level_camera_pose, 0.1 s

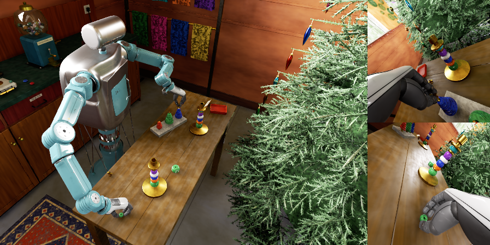R -223 992 527, 0 100 0, 88 0 48, 19, tips 16 30 124, 24 64 125, 6 64 125. L 25 871 1224, 4 100 1, -97 5 -23, 2, tips 15 -35 124, 25 -50 126, 7 -54 125. Base. Camera 1010, 4 64 77, 100 -6 0
R444748382500600500588500548019t500500500i500500500m500500500 L506718556504600501403505477002t500500500i500500500m500500500 B500500500

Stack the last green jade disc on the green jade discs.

R444750382500600500588500548014t500502500i500496500m500496500 L506719556504600501403505477000t502488496i499504498m499504498
